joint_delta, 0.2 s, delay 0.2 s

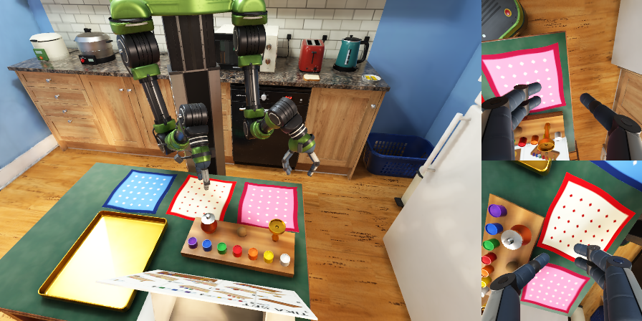R joints -21 11 127 -14 -100 -166, 494 -91 952, 0 0 -100, -100 0 0, 37, tips 0 -27 145, 12 27 147, -12 27 147. L joints -4 14 121 -33 -98 -140, 557 254 953, 15 2 -99, 63 76 11, 59, tips 0 37 145, 12 -39 147, -12 -39 147. Torso joints 561. Base. Camera 1105 -160 1534, -74 25 -63, 32 95 0

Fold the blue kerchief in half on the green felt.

R500500500500500500499t500500500i500501500m500500500 L412484532565500401489t500495500i500508499m500508499 B500500500
